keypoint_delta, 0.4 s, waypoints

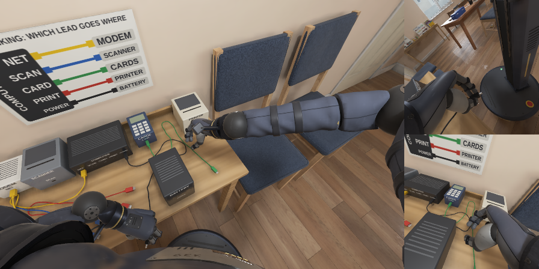R -38 523 338, -38 91 -17, -41 0 91, 20, tips 15 29 124, 24 64 125, 7 65 126, -10 40 66, -21 39 60. L -173 638 52, -1 99 -14, -100 0 9, 7, tips 15 -36 124, 24 -58 125, 6 -59 125, -10 -43 56, -22 -42 51. Base. Head 9 54. Camera 685, 0 81 58, 100 0 0

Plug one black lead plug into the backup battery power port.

R500500500502500496498500504t500500500i499500501m501500500r500500500l500500500 L512495483499501506481501495t503476490i497513495m499511495r500500500l501501500 B500500500 E500500
